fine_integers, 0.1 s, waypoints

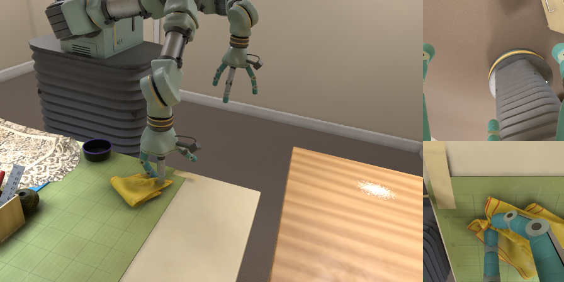R 447 -442 766, 1 0 -100, -50 -86 0, 71, tips 0 -113 127, 8 1 143, -9 1 144. L 521 -34 877, 0 0 -100, 0 -100 0, 142, tips 0 82 147, 71 -41 147, -71 -41 147. Camera 719 -1047 1273, -21 84 -50, 95 30 10
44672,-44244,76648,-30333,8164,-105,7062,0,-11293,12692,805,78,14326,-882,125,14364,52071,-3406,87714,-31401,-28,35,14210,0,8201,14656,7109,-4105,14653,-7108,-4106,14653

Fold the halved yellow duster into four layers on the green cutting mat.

44337,-44579,77843,-30384,8008,5,5619,0,-11273,12711,-222,-87,13868,184,-100,13876,52092,-3438,87698,-31410,-26,24,14210,0,8202,14656,7109,-4104,14653,-7108,-4106,14653
